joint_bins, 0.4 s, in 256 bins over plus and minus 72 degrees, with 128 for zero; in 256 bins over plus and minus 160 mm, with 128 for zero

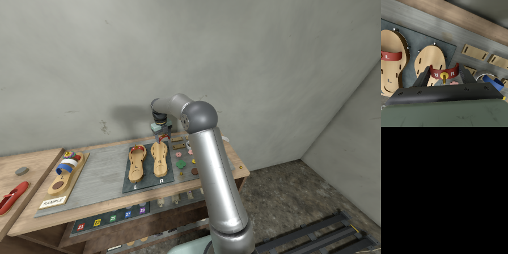R joints -6 37 13 78 -8 66 -5, 621 151 94, 0 0 -100, 42 -91 -1, 69. Torso joints 463. Base. Camera 17 129 623, 77 -19 -60, -24 -97 0

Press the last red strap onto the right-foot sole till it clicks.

119 127 124 135 130 121 171 123 128 128 128 128
